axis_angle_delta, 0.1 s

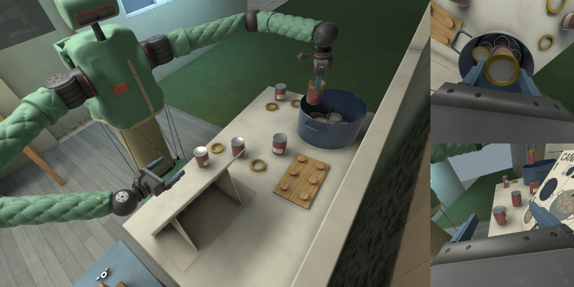R 602 -101 992, -17 97 -14, 98 17 0, 110. L 762 625 1056, 0 0 -100, -55 84 0, 71. Base. Camera 1180 -262 1621, -60 40 -70, 66 74 -14

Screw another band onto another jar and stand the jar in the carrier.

right position: 0.0 0.0 0.0
left position: 0.0 -0.1 -0.1; gripper: 6.1
base: 0.0 0.0 0.0
